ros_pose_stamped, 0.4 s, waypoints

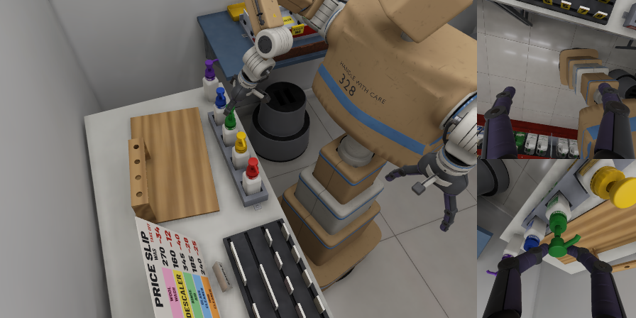R 353 -288 1061, 17 -34 -93, 88 47 -1, 22, tips 0 -18 145, 0 20 146. L 248 290 1205, 0 0 -100, 0 -100 0, 126, tips 0 75 146, 0 -74 147. Base. Camera 771 351 1876, -32 -46 -83, -82 57 0
right_pose: {position: {x: 0.3526, y: -0.2878, z: 1.0614}, orientation: {x: 0.504, y: 0.842, z: -0.105, w: 0.162}}
right_gripper: {position: 0.0215}
right_thumb: {thumb_x: 0.0000, thumb_y: -0.0178, thumb_z: 0.1446}
right_index: {index_x: 0.0000, index_y: 0.0203, index_z: 0.1457}
left_pose: {position: {x: 0.2480, y: 0.2905, z: 1.2053}, orientation: {x: 1.000, y: 0.000, z: 0.000, w: 0.001}}
left_gripper: {position: 0.1261}
left_thumb: {thumb_x: 0.0000, thumb_y: 0.0746, thumb_z: 0.1460}
left_index: {index_x: 0.0000, index_y: -0.0740, index_z: 0.1466}
base: {forward: 0.0000, left: 0.0000, turn_left: 0.000}

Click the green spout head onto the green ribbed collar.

right_pose: {position: {x: 0.3526, y: -0.2887, z: 1.0426}, orientation: {x: 0.498, y: 0.845, z: -0.104, w: 0.162}}
right_gripper: {position: 0.0069}
right_thumb: {thumb_x: 0.0000, thumb_y: 0.0180, thumb_z: 0.1225}
right_index: {index_x: 0.0000, index_y: -0.0309, index_z: 0.1088}
left_pose: {position: {x: 0.2479, y: 0.2903, z: 1.2054}, orientation: {x: 1.000, y: 0.000, z: 0.000, w: 0.001}}
